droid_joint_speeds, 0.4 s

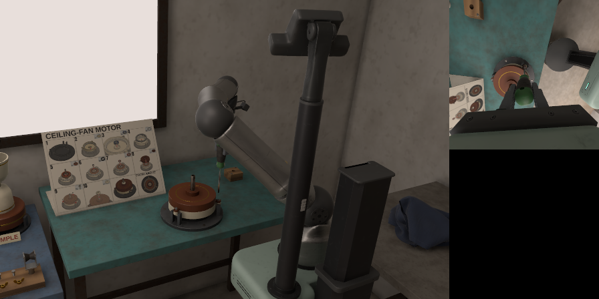R joints -71 50 -96 109 51 83 38, 472 65 1070, 0 1 -100, -97 -24 0, 32. Torso joints 519. Camera -845 798 1748, 79 -45 -41, -47 -88 6

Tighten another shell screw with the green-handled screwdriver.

[0.12, -0.34, 0.41, -0.28, -0.31, -0.16, -1.40, 1.00, 0.000]
